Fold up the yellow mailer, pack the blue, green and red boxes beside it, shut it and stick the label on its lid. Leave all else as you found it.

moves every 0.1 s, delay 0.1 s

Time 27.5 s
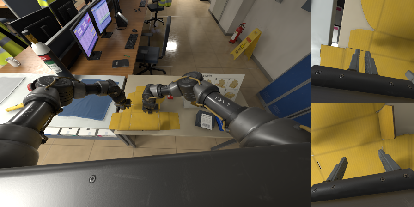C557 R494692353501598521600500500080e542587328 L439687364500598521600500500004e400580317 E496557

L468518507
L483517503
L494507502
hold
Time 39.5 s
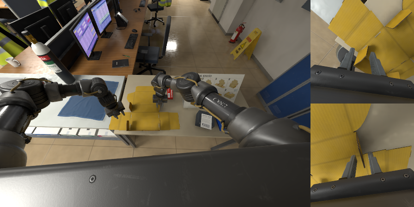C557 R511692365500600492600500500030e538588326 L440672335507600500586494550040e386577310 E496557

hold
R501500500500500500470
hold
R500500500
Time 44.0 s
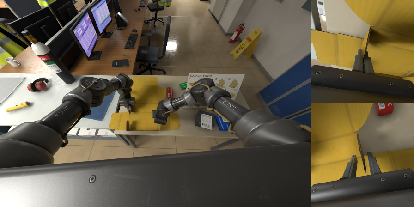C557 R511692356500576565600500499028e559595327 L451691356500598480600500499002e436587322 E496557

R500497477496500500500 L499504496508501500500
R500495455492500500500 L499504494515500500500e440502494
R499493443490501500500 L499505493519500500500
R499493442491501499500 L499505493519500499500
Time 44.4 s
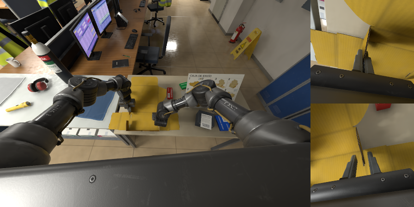C557 R510691348500579562600500499028e561597326 L450691355499599489600501498002e423586321 E496557

R500496449492501499500 L499506492519500499500
R500500460493500500500 L500506493518500499500
R500502477 L501504495512500499500
R500501491498501500500
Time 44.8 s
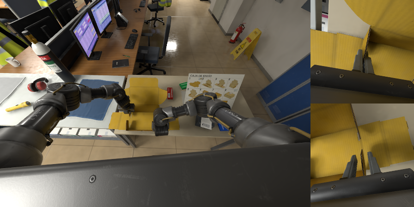C557 R511689328500585552600500499028e564609318 L450693353500599515600500498002e407589316 E496557

R500501499
R500501501500500499472 L500501500
hold
R500500500500500500500
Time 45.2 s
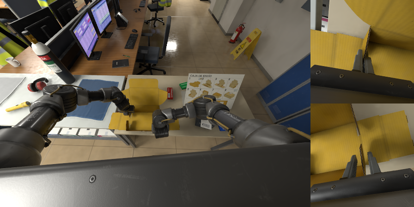C557 R510689326501586551600500498028e563610317 L450693352500598519600500498002e405589315 E496557

hold
hold
hold
R501500500498500500500 L499502500501500500500
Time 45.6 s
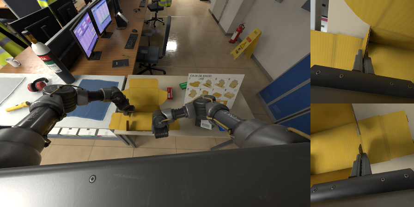C557 R510689326501586551600500498002e563611317 L451693352501598519600500498002e405589315 E496557

R501502503492500500500 L499503499506500500500
R500504506486500500500 L499505497512500500500
R500505508481500500500 L499507496516499500500
R500506508480499500500 L499507496516499500500
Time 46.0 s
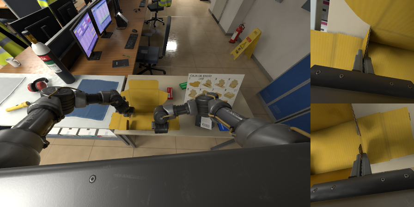C557 R510690327501591540600500498002e565608319 L451694351501596528600500498002e402590313 E496557

R500506508480499500500 L499507496515500500500
R500506508482500500500 L498507496515500500500
R500503505488500500500 L498507497515500500500
L498508496514500500500
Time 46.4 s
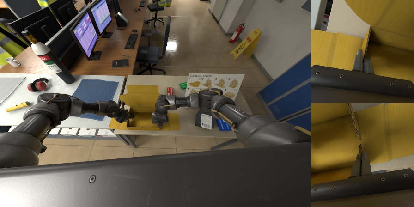C557 R510693330501599515600500498002e567603322 L451696349501586551600500498002e397596307 E496557

L498509497509500500500
R500500500500500500526 L498510498
L499510499
R500501500499500501500
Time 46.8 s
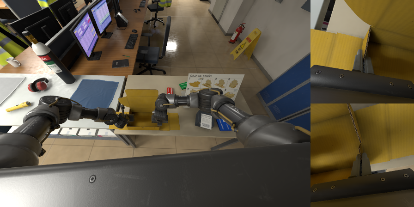C557 R510693331501599515600499498002e567603323 L451697349502582557600499498002e396597307 E496557

hold
hold
hold
R499497501
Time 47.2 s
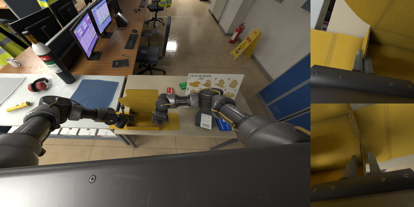C557 R510693331500599514600500498028e567603323 L451697349501582557600500498002e396597307 E496557

R499479498501500500500e498484511
R502463495503500500494e496466521
R514463500e506457524
R530475506501500499486e520460519
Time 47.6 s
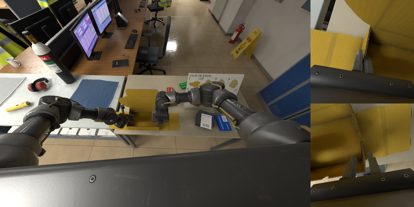C557 R512682329500599517600501498023e568593329 L451697349501582557600500498002e396597307 E496557

R543488513500500499500e537472510
R550496517500500499495
R551504518498500500500
R549510517495500500500
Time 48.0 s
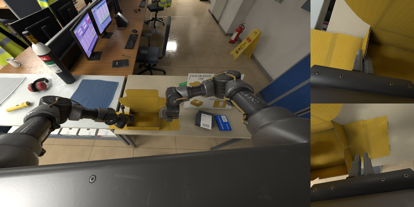C557 R530679334500599517600500498008e584585331 L450697349501582557600500498002e396597307 E496557

R547518515492500500500
R545524515491500500492
R544528515490500500500
R541527514491500500500
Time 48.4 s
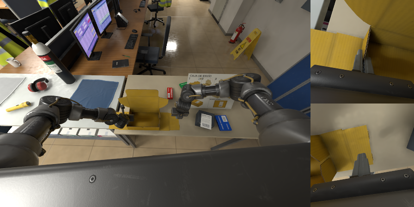C557 R546686339500600507600500498000e596586327 L451697349501582557600500498002e396597307 E496557

R528518509493500500500
hold
R500501502
hold
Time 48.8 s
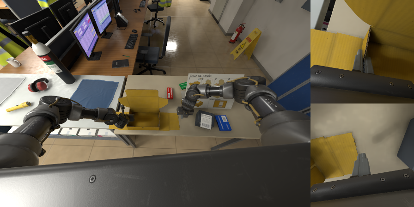C557 R555692342500600500600500498000e601587325 L450697349501582557600500498002e396597307 E496557

hold
hold
hold
R499500503
hold
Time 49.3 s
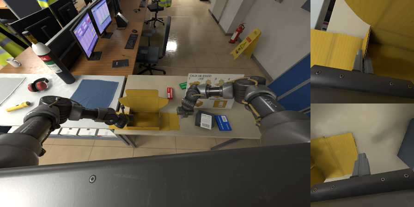C557 R555692342500600500600500498000e601587325 L450697349501582557600500498002e396597307 E496557

hold
hold
R499519499500501500500
R499535497
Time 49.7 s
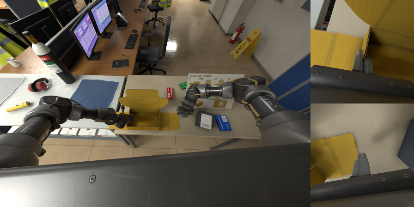C557 R555692342500600500600500498000e601588324 L451697349501582557600500498002e396597307 E496557

R499534496500501500500
R497518499e492509499
R497507501
R497505501
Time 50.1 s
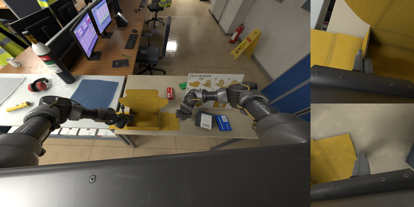C557 R554703341500600500600500497000e597593323 L450697349501582557600500498002e396597307 E496557

R495503502
R493502501
R492501501
R494499501
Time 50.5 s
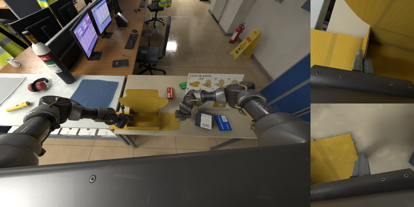C557 R553704341500600500600500497000e596594323 L450697349501582557600500498002e396597307 E496557

R493495501500500501500
R493489501500500504500
R491484501500500509500
R489481501500500514500
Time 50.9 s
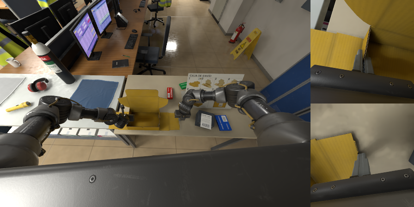C557 R552701341498600500600502497000e598592323 L450697349501582557600500498002e396597307 E496557

R487481501500500519500
R484482502500500522500
R481484502500500523500
R477486502501500522515
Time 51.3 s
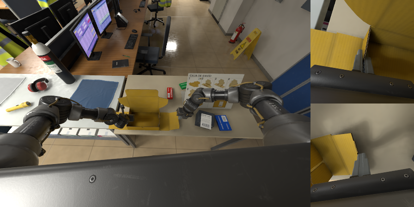C557 R550695341479598501598521497000e609590319 L450697349501582557600500498002e396597307 E496557

R470491502502500521500
R465497501504502520540
R469499502508504518540
R475496501511507517540
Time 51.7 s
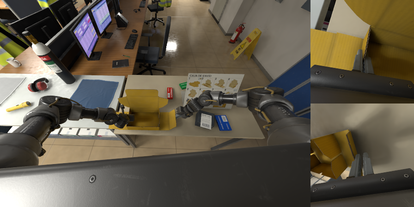C557 R540691341451587505587549497022e617594311 L451697349501582557600500498002e396597307 E496557

R475492502512508516540
R471490501511508515500
R465491502509507513500
R461492502507506511491e489519493
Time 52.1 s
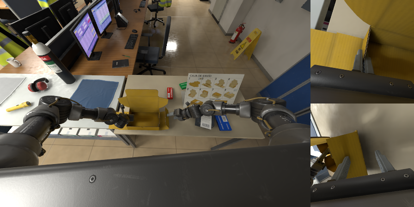C557 R531688342437575522576565498069e620599305 L450697349501582557600500498002e396597307 E496557

R459491502504504508500
R461491502503503504489
R464492502502502497500
R468494501502502490500
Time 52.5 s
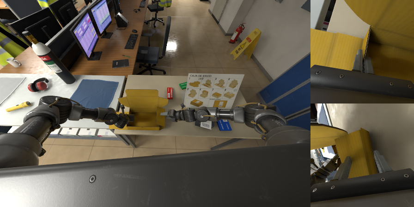C557 R517684342431565531568573498058e615606303 L450697349501582557600500498002e396597307 E496557

R476498501501501484500
R484503501501501480500
R491506502501501479500
R495508502501501479496
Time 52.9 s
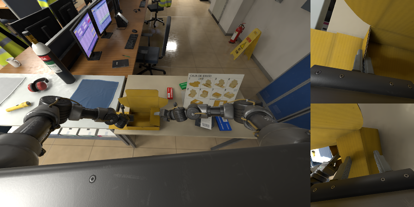C557 R507683342444576534580560498058e605606310 L450697349501582557600500498002e396597307 E496557

R497509502501501478500
R498510502500501478494
R499511502500501478500
R500512502500500478497
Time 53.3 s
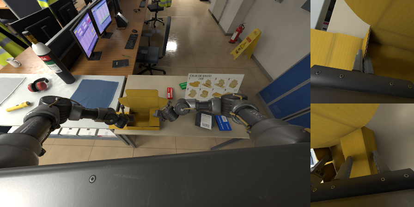C557 R505686343468587536593536497052e591605318 L450697349501582557600500498002e396597307 E496557

R500512502501500477500
R502513501501500479495e446503504
R505516501500501484500
R508521501499501491497
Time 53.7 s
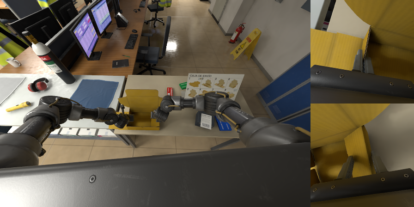C557 R506690343495592538600506498044e569606321 L450697349501582557600500498002e396597307 E496557

R510524501
R509522501500500498500 L499510500
R508515501
R506507501500500500480
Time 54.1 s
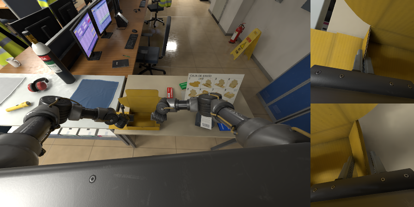C557 R509697343501593538600500497042e568608320 L450697349501582557600500498002e396597307 E496557

R504502501
R505500502
hold
hold
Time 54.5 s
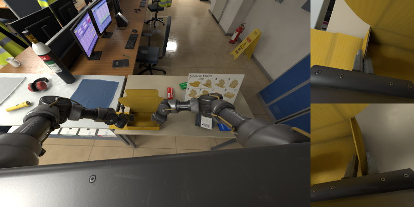C557 R510698342500593538600501497023e569608319 L451697349502582557600499498002e397597307 E496557

hold
hold
R504499501500500499477
R504498501
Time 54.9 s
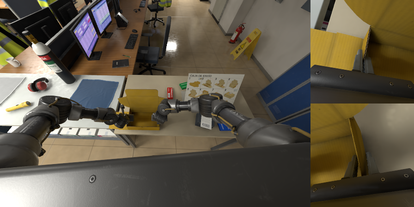C557 R510698342500593538600501497023e569608319 L451697349502582557600499498002e396597307 E496557

R504498502
R502498502
hold
hold
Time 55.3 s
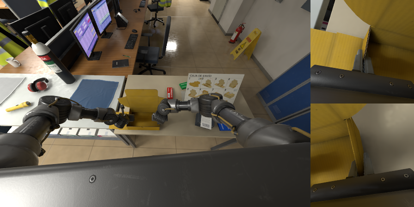C557 R511698342502593537600499497009e568608319 L451697349502582557600499498002e396597307 E496557

hold
hold
R499503503500500502509
R498508505500499502500
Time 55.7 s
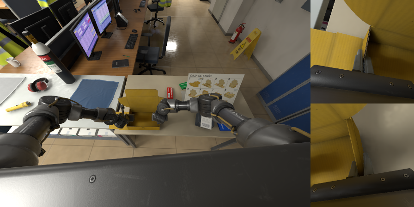C557 R511698342503593537600498497008e568608319 L451697349502582557600499498002e396597307 E496557

R499511505
R499511503500499500509
R499513503500500500500
R499514503
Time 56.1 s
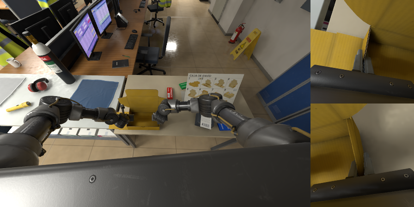C557 R510700344500593537600500499010e568608320 L450697350501582557600500499002e396598308 E496557

R499515503
R499514503502500500510
R499513504502500500505
hold
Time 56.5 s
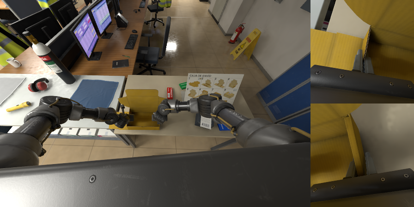C557 R510701343500594535600500498020e568609320 L450697350501582557600500499002e396598308 E496557

R500513505
R500514505
R501515505
R501516505
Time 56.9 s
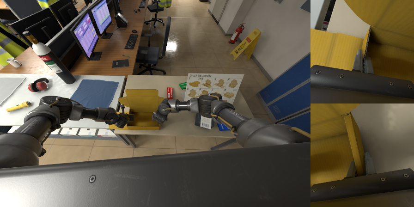C557 R510702343499594533600501499015e568609320 L450697350501582557600500499002e396598308 E496557

hold
R501516506
hold
hold
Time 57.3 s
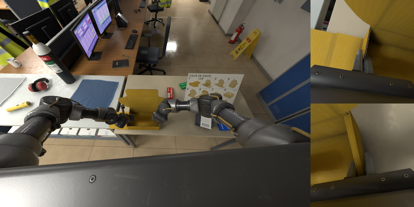C557 R510702343499595532600501499015e568609320 L450697350501582557600500499002e396598308 E496557

hold
R501509506
R501504505 L498509500501500500530
R501503505 L498505500
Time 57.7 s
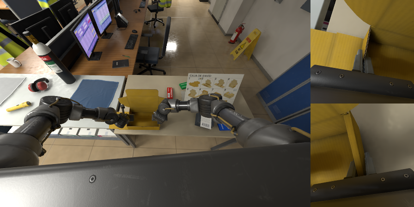C557 R510702343499595532600501499015e568609320 L450697350501582557600500499002e396598308 E496557

R501504505506501499485 L498498498501500500529
R500505504 L498481491
L499462484501500500511
L498451481e476478498
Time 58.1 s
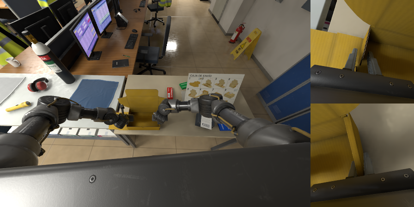C557 R510701342500594534600500499009e569609319 L450695347501582557600500499031e395596306 E496557

L494454482499500500492
L482471487493501500500
L468488492486500500492
L458500495481500500500
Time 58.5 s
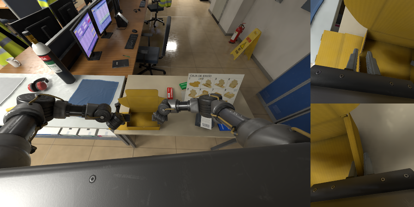C557 R510701343500594534600500499009e568609319 L447678340501584555600500498022e385589305 E496557

L454504497479500501495
L453509499479500501500
L454514503480500500500
L454522508482500500500
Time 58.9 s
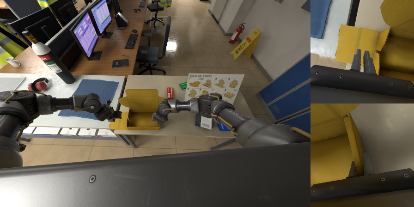C557 R510701343500594534600500499009e569609319 L431679338501595532600500498009e377581302 E496557

L454527513483500500492
L454531515484500501500
L457529515485500501500
L472520510490500500500
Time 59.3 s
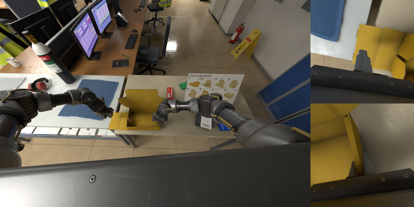C557 R510701343500594534600500499009e569609319 L411690343500600506600500498000e380583304 E496557

hold
hold
L500500500
hold
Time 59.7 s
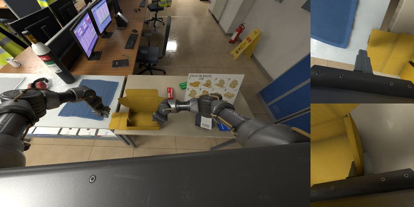C557 R510701343500594534600500499009e569609319 L406693344501600500600499498000e382584305 E496557

L500511501500499501500
L500528500
L500535498
L500525499
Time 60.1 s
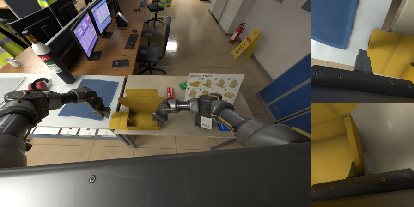C557 R510701343500594534600500499009e569609319 L406697344500600500600500499000e384586305 E496557

L501511501
L502505501
L503505501
L507505501
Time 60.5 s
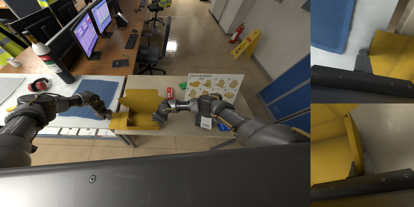C557 R510701343500594534600500498009e569609319 L406704344500600500600500499000e387591305 E496557

L509505501
L511504501
L512501501500500498500
L510496501500500497500e497495501
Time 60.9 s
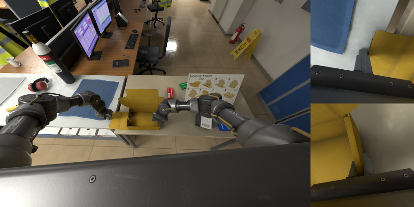C557 R511701343501594534600500499009e569609319 L407704344499600500600501499000e388591306 E496557

L507489500500500494500e489490498
L509483501500500488500
L511481500500500483500
L513481501500500479500
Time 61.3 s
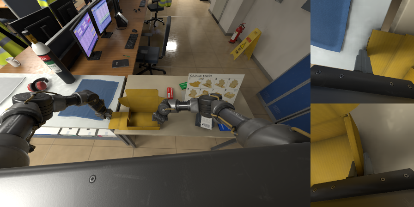C557 R511701343501594534600500499009e569609319 L408700344505600500600495499000e384588304 E496557

L517482501499500478500
L520484501500500477500
L526487500501500478515
L533494500503499479500
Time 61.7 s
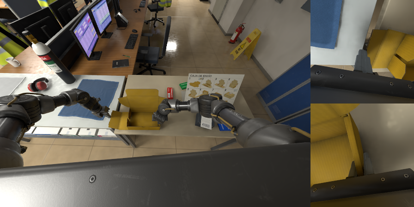C557 R511701343501594534600500499009e569609319 L413692344534594501594466500000e376585298 E496557

L536498500505498480540
L529498501509495482537
L526494501511493483540
L526492500511492484531
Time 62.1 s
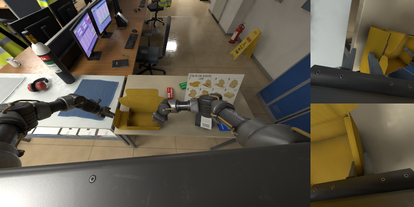C557 R510701343500594534600500498009e569609319 L424690343556582510582443499047e371591290 E496557

L530490501510492486516
L536491501508493488500
L539492501505495491490
L539491501503497493500
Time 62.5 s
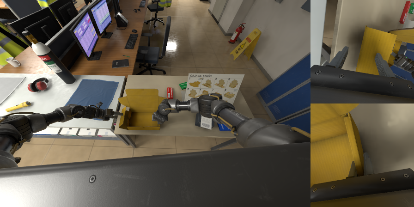C557 R511701343500594534600500499009e569609319 L437687343568569526571430500063e369597282 E496557

L536491501503498499500
L533493501503498506500
L527496501502498513500
L519501501502498518500e509495517
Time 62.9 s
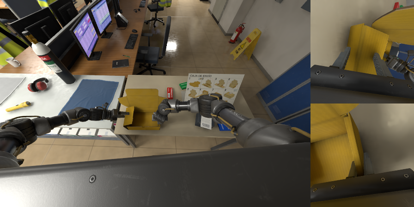C557 R511701343501594534600500499009e569609319 L449683343568567531571429499060e371599282 E496557

L511504501502499521496
L505507501501499521500
L503508501501499521500
L502509500501500521500
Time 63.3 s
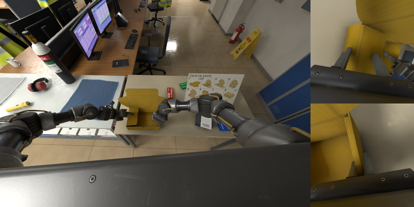C557 R510701343501594534600500499009e569609319 L454684343545582534588452499056e376597291 E496557

L502510500501500521497
L500511500501500521500
L499512501501500522497
L499512501501500522500
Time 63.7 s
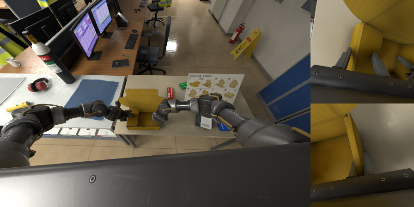C557 R510701343500594534600500499009e569609319 L455687343524590536597474499053e383598297 E496557

L497515501501499519495
L493519501500499512500
L490522501499500506500
L490524501
